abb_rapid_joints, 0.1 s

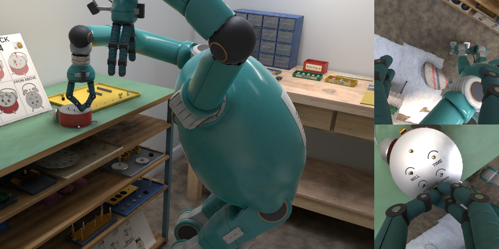R joints 123 46 -69 98 98 -98 -128, 487 -22 72, 2 0 -100, -87 -49 -1, 0, tips 0 -4 142, 12 9 146, -12 0 143. L joints 78 145 -8 107 -31 115 -63, 247 362 328, 0 0 -100, 0 -100 0, 126, tips 0 75 145, 12 -74 147, -12 -74 147. Torso joints 329. Base. Camera 14 1334 559, 8 -93 -36, -99 -11 6
T_ROB_R: MoveAbsJ [123.4,45.8,-68.5,98.4,98.3,-97.8,-128.4], vmax, fine, tool0;
T_ROB_R: g_MoveTo 0.0;
T_ROB_R: Set_thumb [0.0,-3.6,142.4];
T_ROB_R: Set_index [11.5,9.3,145.6];
T_ROB_R: Set_middle [-11.5,0.4,143.1];
T_ROB_L: MoveAbsJ [78.0,144.6,-7.9,107.4,-31.5,115.0,-63.4], vmax, fine, tool0;
T_ROB_L: g_MoveTo 126.1;
T_ROB_L: Set_thumb [0.0,75.1,145.4];
T_ROB_L: Set_index [11.5,-74.1,146.5];
T_ROB_L: Set_middle [-11.5,-74.1,146.5];
Set_torso [329.4];
Set_base [0.0,0.0,0.0];

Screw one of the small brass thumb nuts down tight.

T_ROB_R: MoveAbsJ [122.7,45.4,-69.3,98.2,97.8,-97.2,-120.7], vmax, fine, tool0;
T_ROB_R: Set_thumb [0.0,18.4,128.4];
T_ROB_R: Set_index [11.5,-12.7,134.7];
T_ROB_R: Set_middle [-11.5,-13.6,135.1];
T_ROB_L: MoveAbsJ [77.8,144.6,-7.8,107.2,-31.5,115.0,-63.4], vmax, fine, tool0;
Set_base [-0.1,0.0,0.0];
